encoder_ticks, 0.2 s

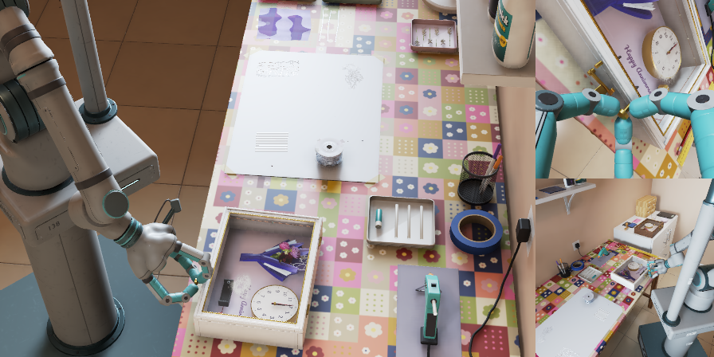R joints 0 -45 80 105 83 28 -54, 427 124 52, 52 46 -71, 84 -41 35, 13, tips 0 -17 162, 15 8 158, -14 6 161. Camera 1428 -436 1520, -56 42 -71, 62 78 -3
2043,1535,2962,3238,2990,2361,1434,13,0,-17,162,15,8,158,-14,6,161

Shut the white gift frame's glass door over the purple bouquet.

2040,1541,2962,3234,2988,2356,1438,0,0,-10,156,15,7,161,-6,1,154
